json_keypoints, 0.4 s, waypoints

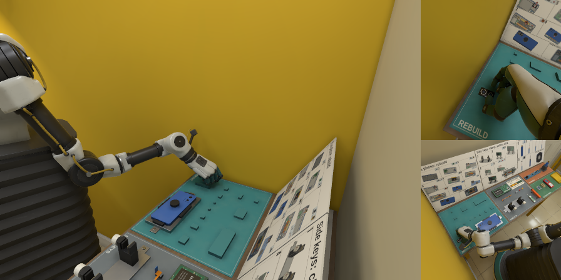R 558 -311 10, 32 15 -93, 43 -90 0, 12, tips 17 28 106, 17 66 108, 6 43 74, -10 40 66, -21 39 60. Base. Camera 23 -946 521, 60 71 -37, 77 -64 1
{"arm": {"points": [519.3, -329.6, 122.0, 551.0, -297.1, 9.8, 564.7, -325.8, 9.8], "thumb": [17.4, 27.9, 106.3], "index": [17.3, 66.1, 108.1], "middle": [6.4, 43.3, 74.5], "ring": [-9.9, 40.1, 66.3], "little": [-21.5, 39.0, 59.6]}, "base": [0.0, 0.0, 0.000]}

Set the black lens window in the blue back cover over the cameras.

{"arm": {"points": [527.3, -325.3, 109.3, 559.2, -292.8, -2.9, 572.6, -321.8, -2.9], "thumb": [18.0, 27.6, 106.7], "index": [17.6, 65.8, 108.3], "middle": [6.4, 43.3, 74.6], "ring": [-9.9, 40.4, 66.7], "little": [-21.2, 38.7, 60.2]}, "base": [-0.2, 0.2, 0.000]}
